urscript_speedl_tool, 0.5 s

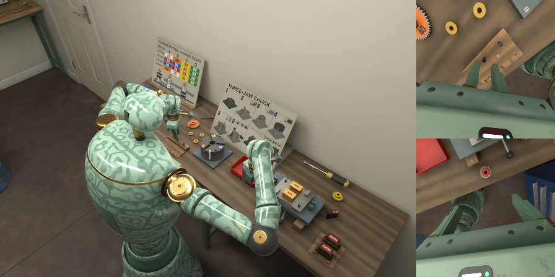R 149 999 722, 0 100 -1, 61 0 -80, 104. L -204 1135 1172, 1 100 0, -24 0 -97, 24. Base. Camera 1212, -2 71 71, 100 3 0

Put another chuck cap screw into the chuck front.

speedl(in_tool([0.000, 0.000, 0.000, 0.00, 0.00, 0.00]), a=5) # right
rq_move(13) # right
speedl(in_tool([0.000, -0.006, 0.051, -0.01, -0.02, 0.00]), a=5) # left
rq_move(200) # left
set_base([0.000, 0.000, 0.000])
